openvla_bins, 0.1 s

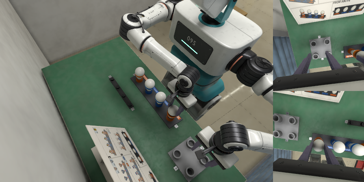R 183 88 811, -1 53 85, -54 -71 44, 49. L 259 260 669, -1 53 85, -54 -71 44, 64. Base. Camera 848, 1 -53 -85

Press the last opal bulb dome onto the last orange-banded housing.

128 129 130 128 128 128 77 128 128 128 128 128 128 127 128 128 128
